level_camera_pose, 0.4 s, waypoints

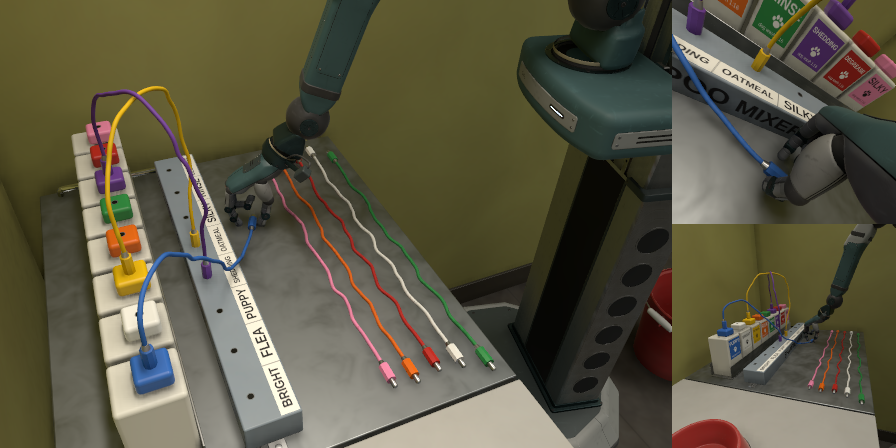R -156 707 867, 0 100 -6, -100 0 -3, 14, tips 15 26 124, 15 68 125, 7 43 74. Base. Camera 726, 1 64 77, 100 -1 0
R461677467500600494400500497014t500500500i500500500m500500500 B500500500

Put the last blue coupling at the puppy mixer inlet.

R461679467500600494400500497012t500503499i501497499
